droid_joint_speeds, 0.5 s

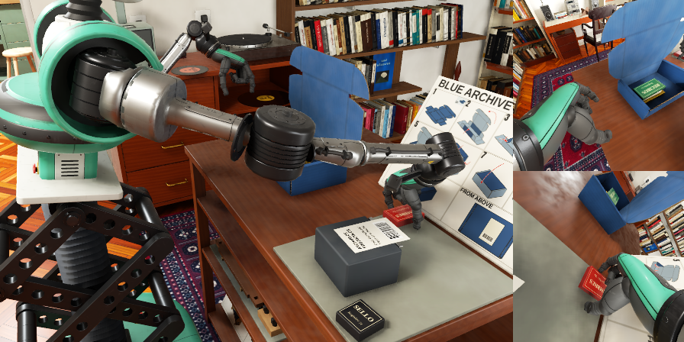R joints 82 44 -80 43 122 -71 -105, 633 -333 752, 20 0 -98, 1 100 0, 46, tips 15 5 124, 15 88 125, 6 44 74, -9 40 66, -21 39 59. L joints 26 28 16 114 60 -96 11, 501 273 891, -8 -46 -88, -99 15 1, 44, tips 15 -6 124, 15 -87 126, 6 -43 74, -10 -40 66, -21 -39 60. Torso joints 182. Base. Camera -4 -962 1298, 37 81 -46, 91 -42 -2

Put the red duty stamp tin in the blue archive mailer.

[0.00, 0.00, 0.00, 0.00, 0.00, 0.00, 0.00, 0.61, 0.000, 0.011, 0.000, 0.000, -0.015, 0.000, 0.000, 0.000, 0.000, 0.000, 0.000, 0.000, 0.000, 0.000, 0.000, 0.00, 0.00, 0.00, 0.00, 0.00, 0.00, 0.00, 0.55, 0.000, 0.000, 0.000, 0.000, 0.000, 0.000, 0.000, 0.000, 0.000, 0.000, 0.000, 0.000, 0.000, 0.000, 0.000, 0.000, 0.000, 0.000, 0.000]
